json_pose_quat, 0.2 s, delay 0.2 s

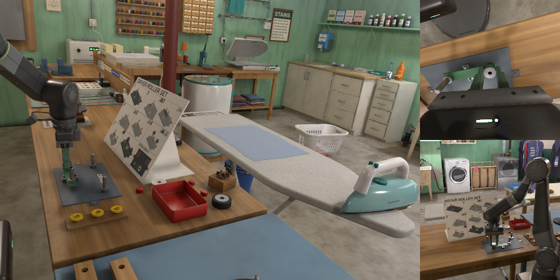R 337 206 43, 0 0 -100, 14 99 0, 26. Base. Camera 236 -830 501, 49 81 -34, 87 -49 9
{"arm": {"position": [0.337, 0.206, 0.043], "rotation": [0.000, 0.069, 0.998, 0.000], "gripper": 0.026}, "base": [0.000, 0.000, 0.000]}

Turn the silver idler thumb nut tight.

{"arm": {"position": [0.338, 0.206, 0.043], "rotation": [-0.002, 0.494, 0.870, 0.002], "gripper": 0.000}}
